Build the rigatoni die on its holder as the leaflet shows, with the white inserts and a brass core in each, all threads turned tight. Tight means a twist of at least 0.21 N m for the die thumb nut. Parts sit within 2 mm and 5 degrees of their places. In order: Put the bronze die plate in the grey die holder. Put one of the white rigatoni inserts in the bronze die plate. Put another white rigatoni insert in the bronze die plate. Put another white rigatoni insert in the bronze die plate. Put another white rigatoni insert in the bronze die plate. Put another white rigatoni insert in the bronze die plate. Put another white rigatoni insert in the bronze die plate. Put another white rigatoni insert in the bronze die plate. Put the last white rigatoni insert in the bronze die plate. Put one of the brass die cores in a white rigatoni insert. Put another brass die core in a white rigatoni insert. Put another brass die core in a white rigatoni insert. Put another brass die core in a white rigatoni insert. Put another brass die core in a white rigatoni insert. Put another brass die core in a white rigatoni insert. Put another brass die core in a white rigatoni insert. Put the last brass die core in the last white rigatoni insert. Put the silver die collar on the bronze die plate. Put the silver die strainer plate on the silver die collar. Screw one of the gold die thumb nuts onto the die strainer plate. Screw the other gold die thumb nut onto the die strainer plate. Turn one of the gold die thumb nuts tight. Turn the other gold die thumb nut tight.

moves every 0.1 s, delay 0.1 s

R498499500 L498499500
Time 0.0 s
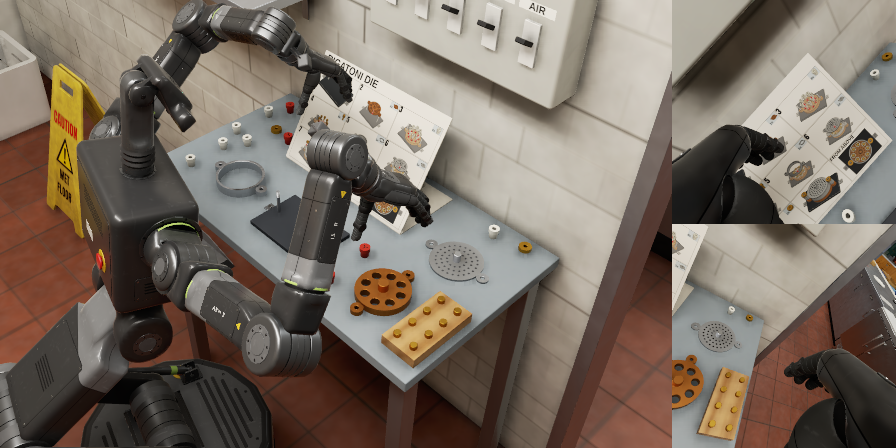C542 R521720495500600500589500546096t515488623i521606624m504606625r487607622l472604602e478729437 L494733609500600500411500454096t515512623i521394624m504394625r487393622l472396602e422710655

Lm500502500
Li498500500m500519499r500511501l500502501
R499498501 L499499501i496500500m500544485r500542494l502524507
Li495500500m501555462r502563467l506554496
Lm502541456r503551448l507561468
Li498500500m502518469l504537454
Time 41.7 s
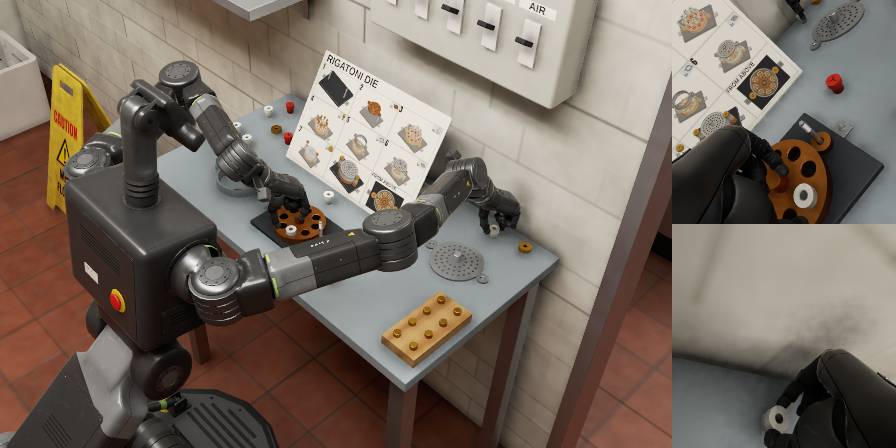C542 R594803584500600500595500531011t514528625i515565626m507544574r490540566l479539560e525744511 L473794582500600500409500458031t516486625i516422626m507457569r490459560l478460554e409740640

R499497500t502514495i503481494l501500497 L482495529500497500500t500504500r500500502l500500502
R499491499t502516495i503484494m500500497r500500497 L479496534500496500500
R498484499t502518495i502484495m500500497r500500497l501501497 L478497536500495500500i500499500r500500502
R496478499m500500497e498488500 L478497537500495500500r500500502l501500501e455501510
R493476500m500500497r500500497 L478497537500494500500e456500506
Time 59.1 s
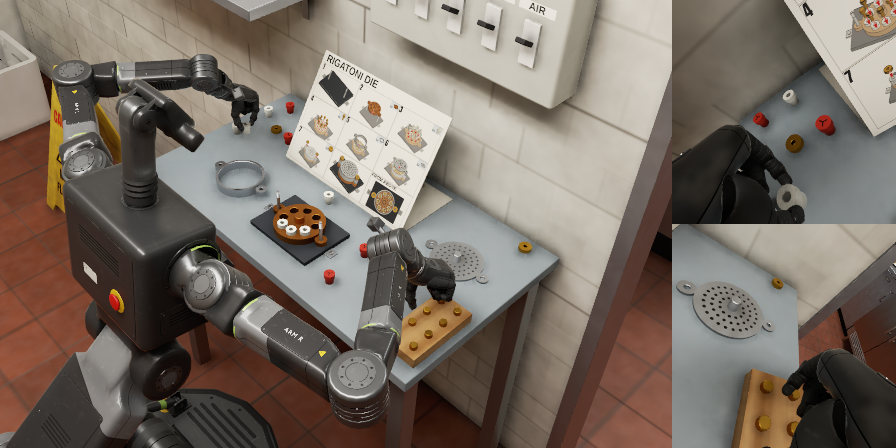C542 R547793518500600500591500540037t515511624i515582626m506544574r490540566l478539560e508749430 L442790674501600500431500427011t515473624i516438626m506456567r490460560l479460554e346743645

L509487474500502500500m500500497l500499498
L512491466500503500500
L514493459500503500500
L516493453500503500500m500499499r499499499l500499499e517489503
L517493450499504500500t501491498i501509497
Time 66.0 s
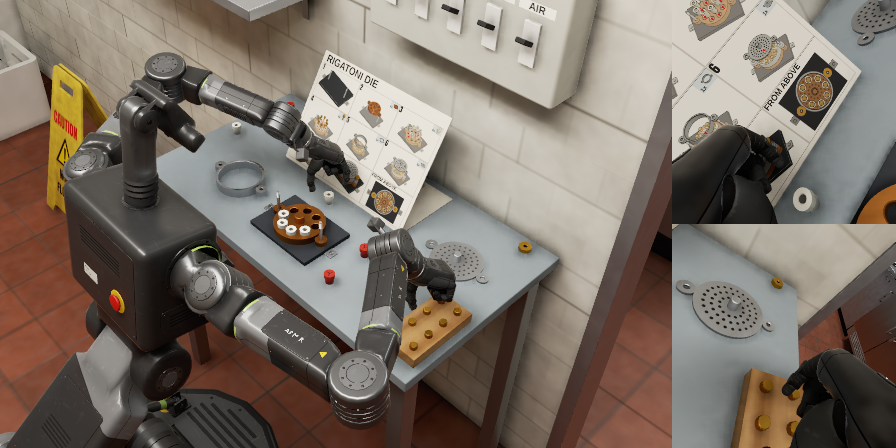C542 R548793518500600501591500540037t515511624i515582626m506544574r490540566l478539560e508749430 L496796615500600500404500471043t515493625i515414626m507457574r490460566l478461559e401738643

L499514500t500490500i500511500
L499509500t500491500i500513500
L499504500t500491500i500513500
Lt500490500i500513500
Lt500489500i500507500
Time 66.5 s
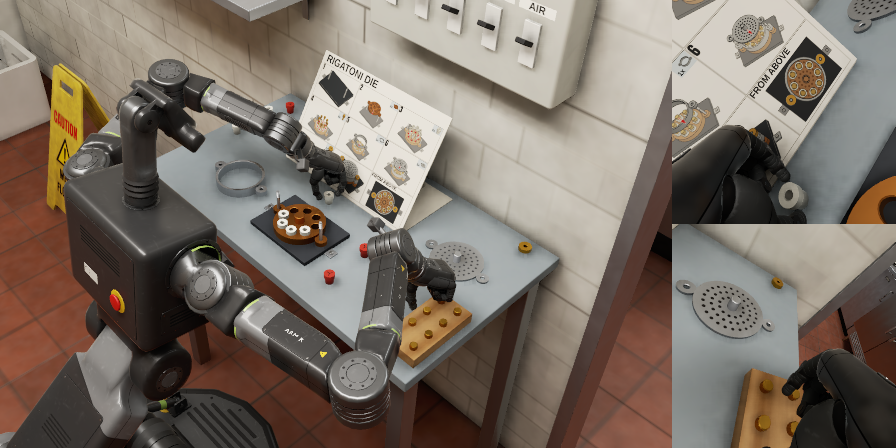C542 R548793518500600500591500540037t515511624i515582626m506544574r490540566l478539560e508749430 L496803615500600500404500471017t515477625i515434626m507457574r490460566l478461559e402742643

Lt500498499i500504498
Lt501493497i502510496m500500498r500500498l501500499
L499498500t502487496i503517494m500500497r500500497l501500497
L498493499t502483495i503517494m500500497
L498487496t502482495m500500497r500500497l501500497
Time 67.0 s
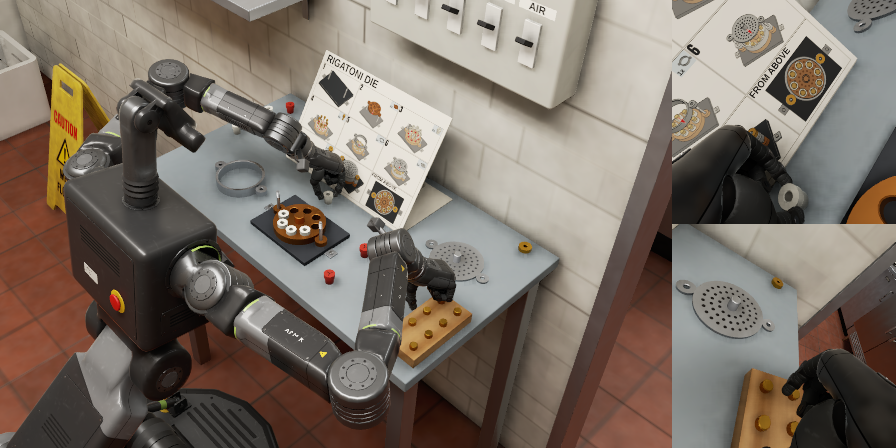C542 R548793518500600500591500540037t515511624i515582626m506544574r490540566l478539560e508749430 L496803615500600500404500471011t515474624i516440625m507457572r490460564l479461558e402742643

L496484488m500500497r500500497
L494483478500501500500m500500497l500500498e503487497
L491484469500507500500m500500497r500500497l500500498e502486497
L490485464500514500500
L489488462500518500500t503482495m500500497r500499497l500499498
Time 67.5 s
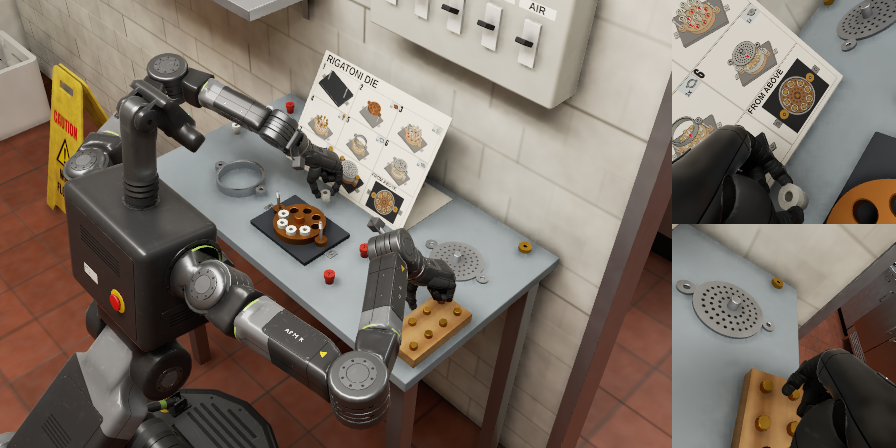C542 R548793518500600500591500540037t515511624i515582626m506544574r490540566l478539560e508749430 L494796607501600500403501475010t514474624i516440625m507456568r490460560l479461554e402737642

L489489463500518500500
L490492465500513500500m500500497l500499498
L491496468500508500500
L493502477m500499498r500499499l500499499
L496506487499501500500
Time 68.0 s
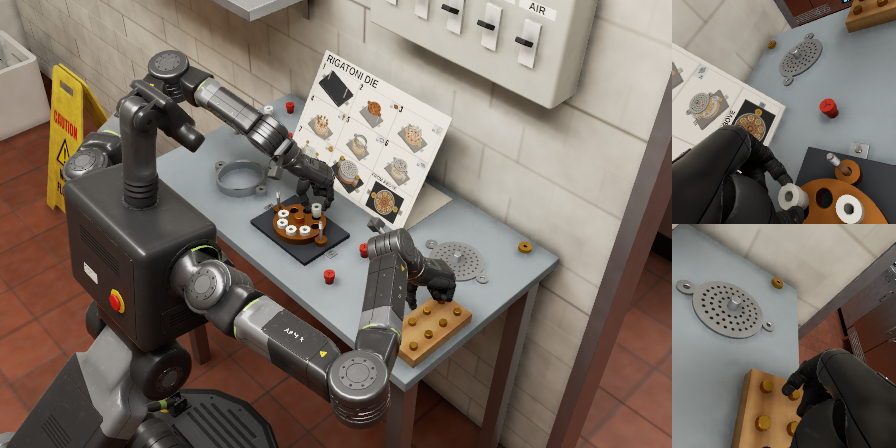C542 R548793518500600500591500540037t515511624i515582626m506544574r490540566l478539560e508749430 L489791587501600500400501501010t515473624i516440625m507456564r490459557l478459551e405735640

L498505495
L498502498r499499499
hold
hold
hold
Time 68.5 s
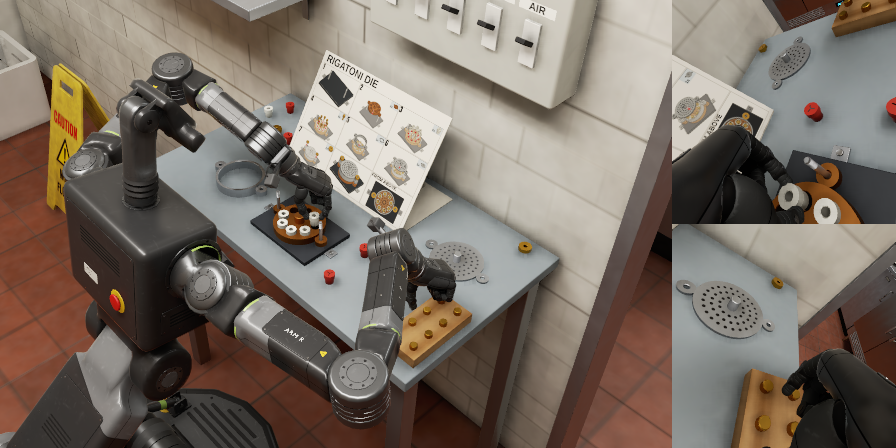C542 R548793518500600500591500540037t515511624i515582626m506544574r490540566l478539560e508749430 L488794585501600499400501501011t515473624i516440625m507455563r490458556l478459551e406736640

L500499501
L500500501
L500502501
L499505501e502500499
L499507500
L499507500
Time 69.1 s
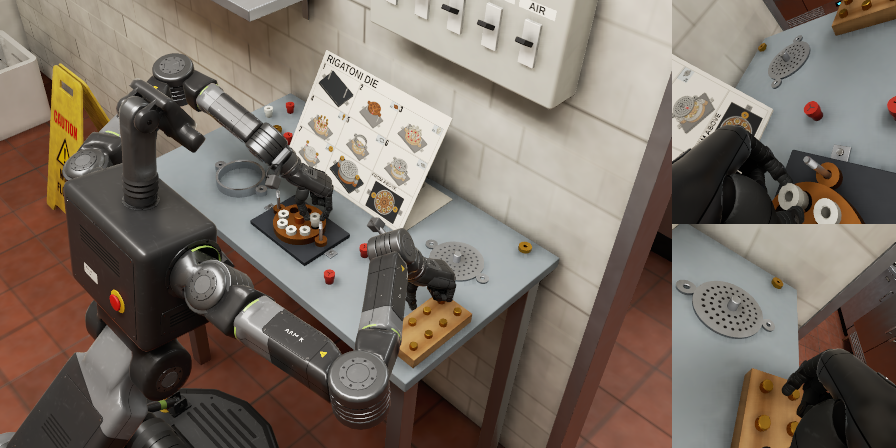C542 R548793518500600500591500540037t515511624i515582626m506544574r490540566l478539560e508749430 L489795585500600499400500501011t515473624i516440625m507455563r490458556l478459551e406737640

L499507500
L499507500
L499505500
hold
hold
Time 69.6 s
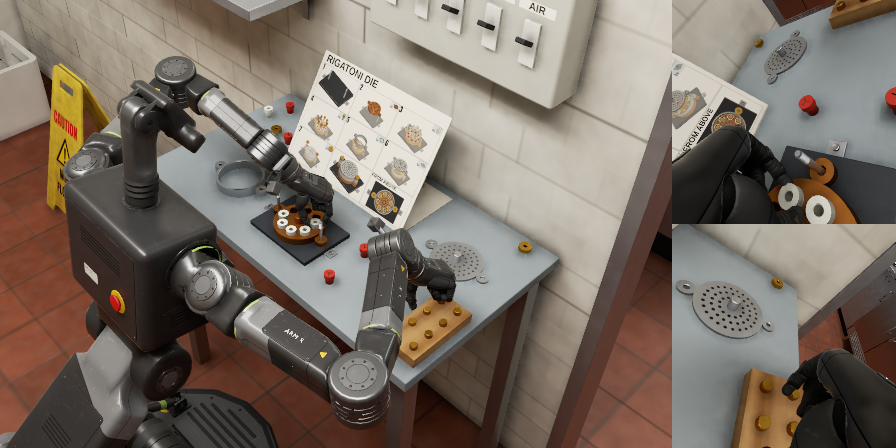C542 R548793518500600500591500540037t515511624i515582626m506544574r490540566l478539560e508749430 L489799585501600499400501501011t515473624i516440625m507455563r490458556l478459551e407739640

hold
L498498500t502491498i501508498
L498497500t500501500i500501500
Li500499500
L499496500t500502500i500499500
L499490500t500501500i500498500
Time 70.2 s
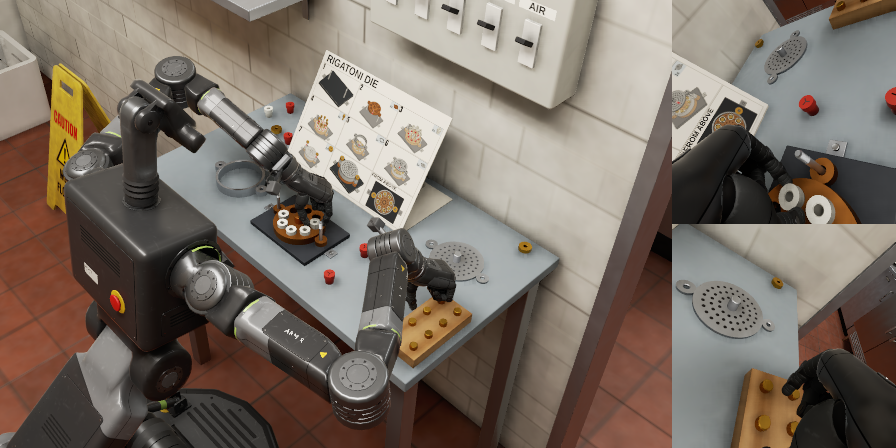C542 R548793518500600500591500540037t515511624i515582626m506544574r490540566l478539560e508749430 L489799585501600499400501501014t515475624i516439626m507455563r490458556l478459551e407739640

L499482501t500502500i500498500
L497478503t500507500i500489500m500500503r500500503l500500502
L495478505t500513500i499484500m500500505r500501504l500501503
L493480509500499500500t500516500i499481500m499500506r500502508l501502506
L491483514t500514500i499484500m499500506e486490503
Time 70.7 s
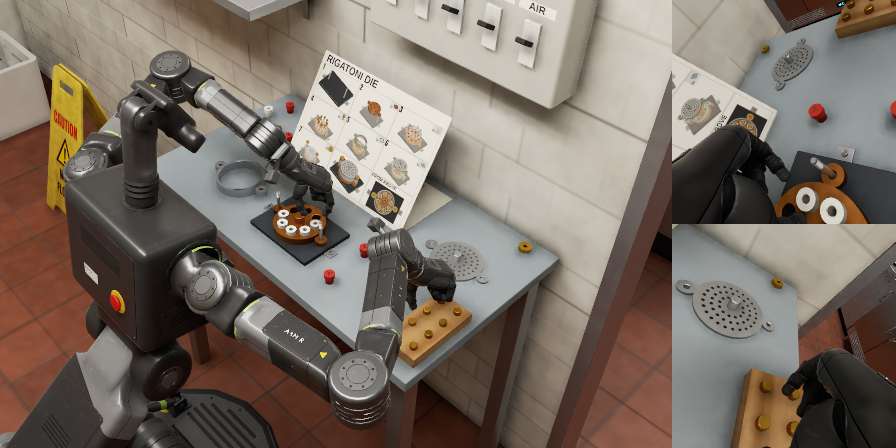C542 R548793518500600500591500540037t515511624i515582626m506544574r490540566l478539560e508749430 L488790587501600499400501501030t515485624i515425626m507456567r490459559l478459553e403734641

L488486519500498500500t500508500i500490500m499500505l500500503e481492505
L486488524500497500500t500503500m500501504r500500502l500500502e477496507
L483490529500496500500m500501503r500500502l500500502e472498508
L480493533500495500500
L477495538500494500500
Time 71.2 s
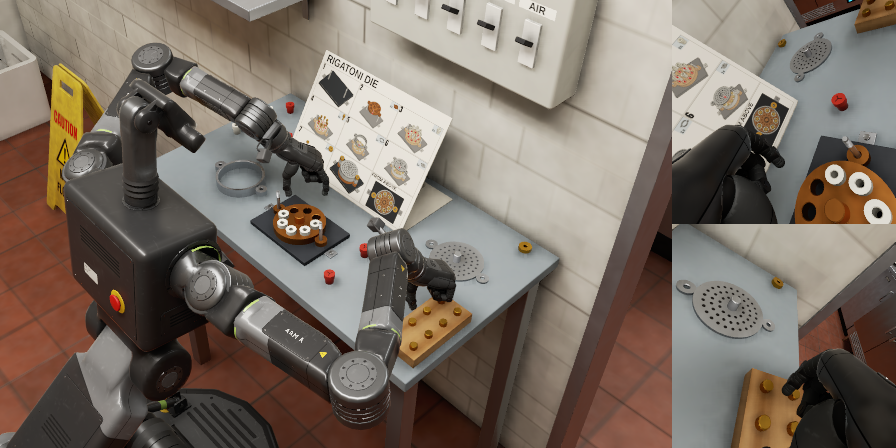C542 R548793518500600501591500540037t515511624i515582626m506544574r490540566l478539560e508748430 L482783599501600500400501495046t515495624i515412626m506457574r490460566l478461559e390731645

L475498542500493501500
L474498546500492500500
L472499549500491500500e459505503
L471499549500490500500
L471499549501489500500
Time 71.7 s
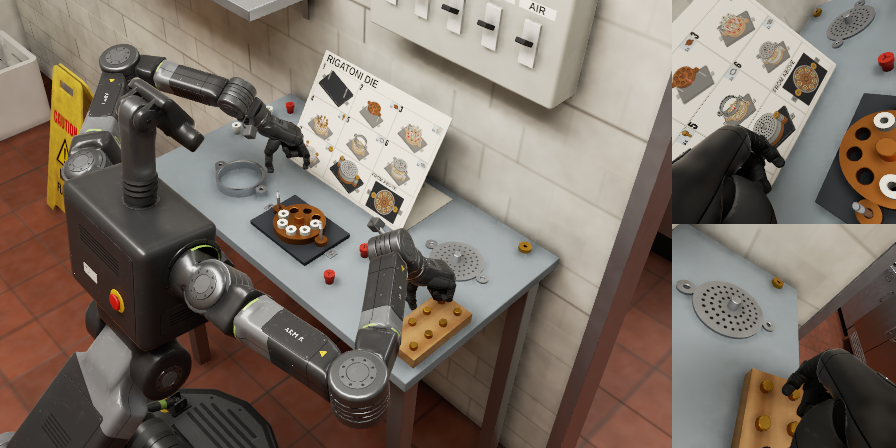C542 R548793518500600500591500540037t515511624i515582626m506544574r490540566l478539560e508749430 L470783620501600499401501483046t515495624i515412626m506457574r490460566l478461559e373735648

L471498549501489500500
L470499550500489501500
L471499550500489501500e470504495
L472499550500489500500
L472498549501490500500
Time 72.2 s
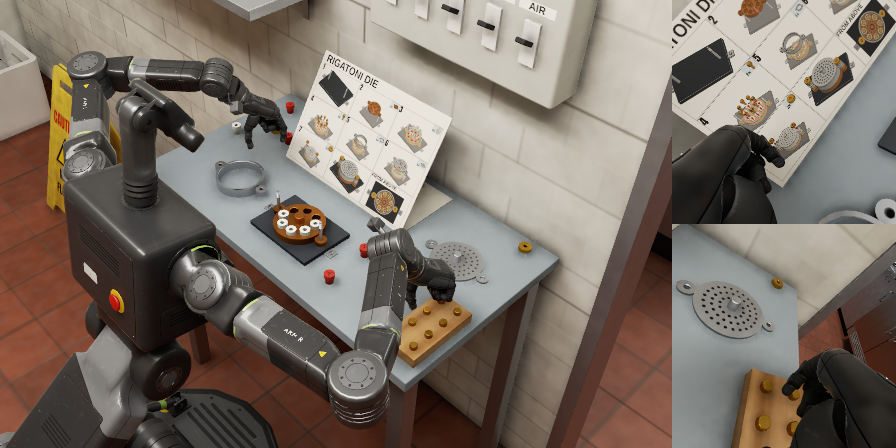C542 R548793518500600501591500540037t515511624i515582626m506544574r490540566l478539560e508749430 L456783646500600499407500464046t515495624i515412626m506457574r490460566l478461559e354739647

L471500549500490500500
L472500548500491500500
L473500546501492500500
L476502542501494500500
L479504537500495500500
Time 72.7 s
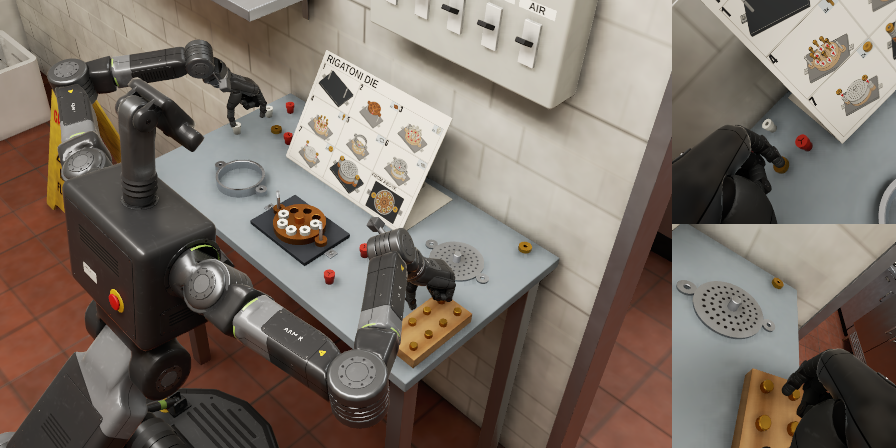C542 R547793518500600500591500540037t515511624i515582626m506544574r490540566l478539560e508748430 L442783671500600500414500449046t515495624i515412626m506457574r490460566l478461559e344743644

L482506531500496501500e494500498
L484508527501496501500
L488510521
L491513515
L494515509
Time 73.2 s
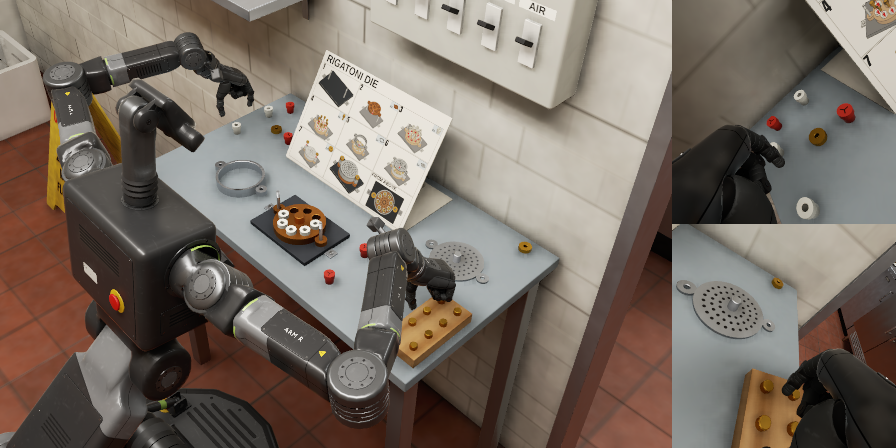C542 R547793518500600500591500540037t515511624i515582626m506544574r490540566l478539560e508749430 L433787688500600500418500443046t515495624i515412626m506457574r490460566l478461559e341744643

L496514505
L498509501
hold
hold
hold
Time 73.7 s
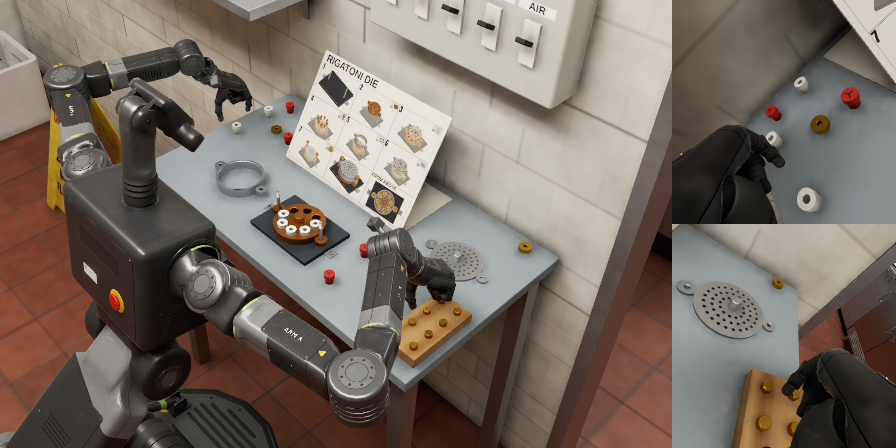C542 R547793518500600500591500540037t515511624i515582626m506544574r490540566l478539560e508749430 L432793690500600500418500443046t515495624i515412626m506457574r490460566l478461559e341746643

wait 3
L500499499
hold
hold
L501506500t500495500i500504500
L502514500500500499500t500489500i500509500
L501519500t500489500i500510500
L500518500t500489500i500510500
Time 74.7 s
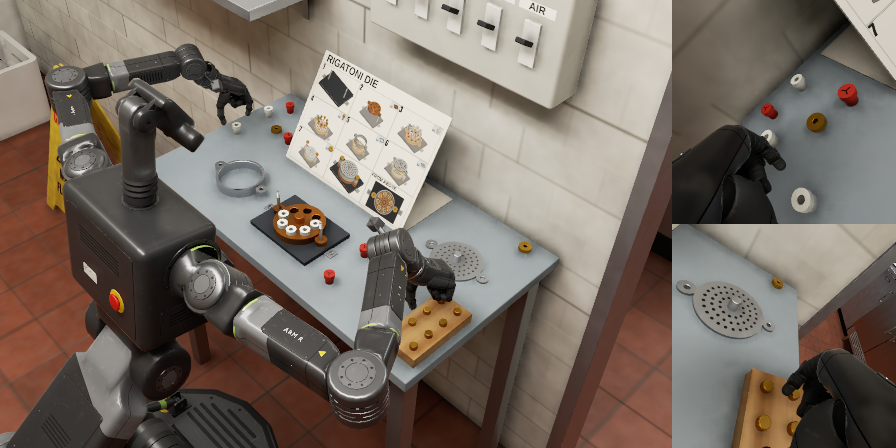C542 R547793518500600500591500540037t515511624i515582626m506544574r490540566l478539560e508749430 L432797690500600500418500443036t515488624i515418626m506457574r490460566l478461559e341746643

L500515500t500491500i500512500
L500510500t500491500i500513500
Lt500491500i500514500
Lt500490500i500508500
Lt500489500i500507500
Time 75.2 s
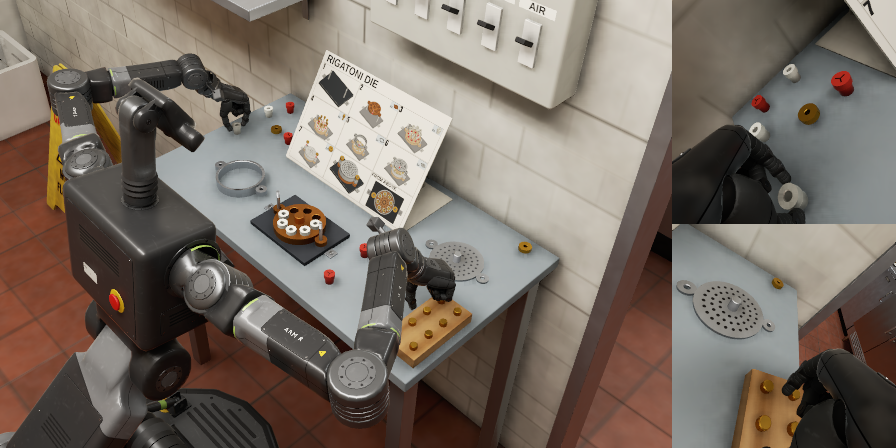C542 R547793518500600500591500540037t515511624i515582626m506544574r490540566l478539560e508749430 L433803691500600500418500443013t515474625i515436626m506457574r490460566l478461559e342748644

Lt501498499i501507498
Lt501493497i502514495m500500497r500499498l501500498
Lt502487495i504520492r500500497
L500494499t501483495i503516494m500500497l501500497
L501489497t501480495i502515495m500500497r500500497
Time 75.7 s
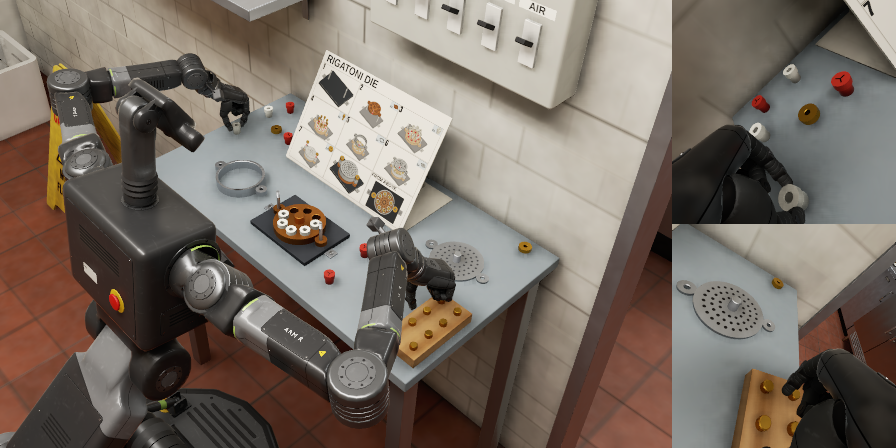C542 R547793518500600500591500540037t515511624i515582626m506544574r490540566l478539560e508749430 L433803691500600500418500443011t515474624i516441625m506456572r490460564l479460557e342748644

L505487490i502515495m500500497r500500497l501500498
L510489482m500500497r500500497l500500498
L517490470499502500500t502483495i503517494m500500497r500500497l500500498e503494501
L522491462499505500500e506493502
L525492457500508500500m500500497r500499497l500499498e509493503
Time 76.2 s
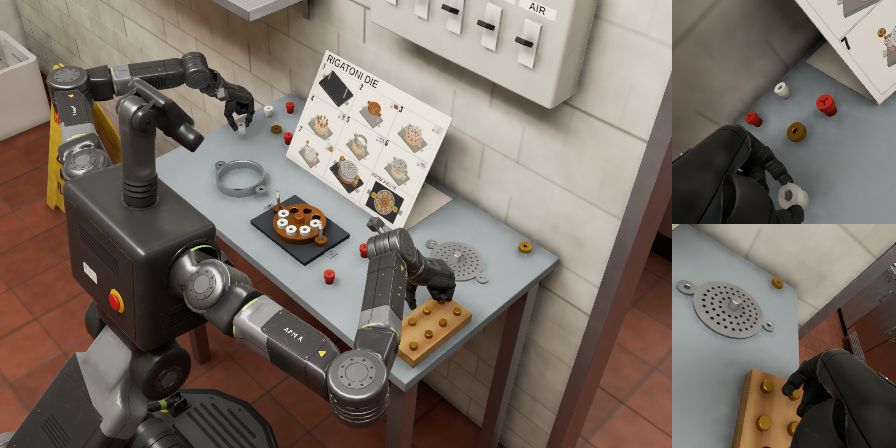C542 R547793518500600500591500540037t515511624i515582626m506544574r490540566l478539560e508749430 L438797681501600500417500444010t515473624i516439626m506456567r490460560l479460554e342747644

L526494455500509500500
L527494453500511500500m500500497r500499498l500499498
L527494453500512500500
L527495454500513500500
L527495454499514500500m500499499r500499499l500499499
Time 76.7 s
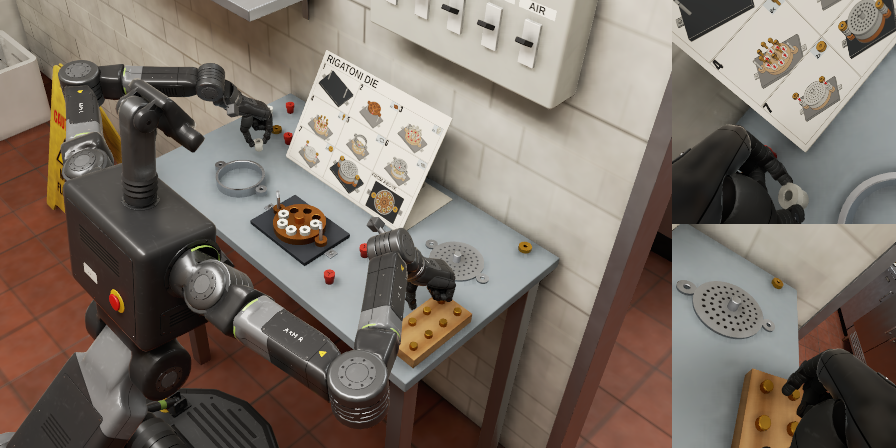C542 R548793518500600500591500540037t515511624i515582626m506544574r490540566l478539560e508749430 L452795658500600500408500461010t515473624i516439626m506456564r490459557l478459552e349744646

L527495453499515500500e525492505
L526494454500515500500
L526494454500515499500r499499499
L526495454500514499500
L526495454500513500500e536492501
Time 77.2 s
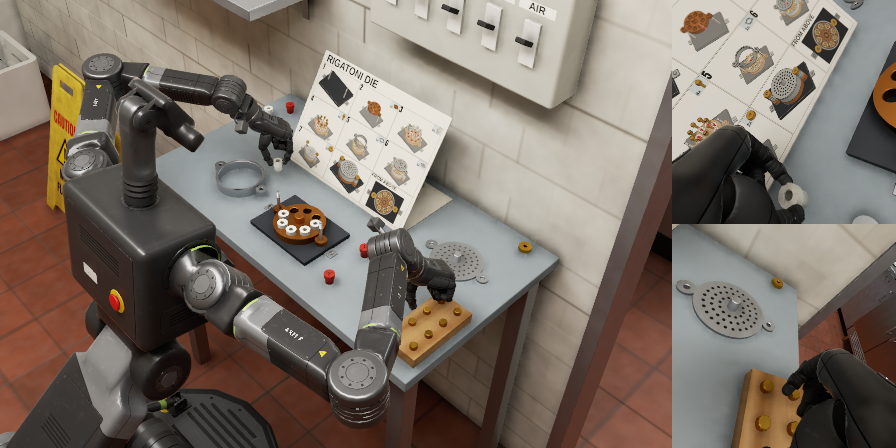C542 R548793518500600500591500540037t515511624i515582626m506544574r490540566l478539560e508749430 L466792633500600500401500486010t515473624i516439626m506455563r490458556l478458551e363741648

L526494454500513500500e539491499
L526494454500513500500e538493498
L526495453499512499500e539495496
L526496455499510499500e541494493
L524498457500508499500
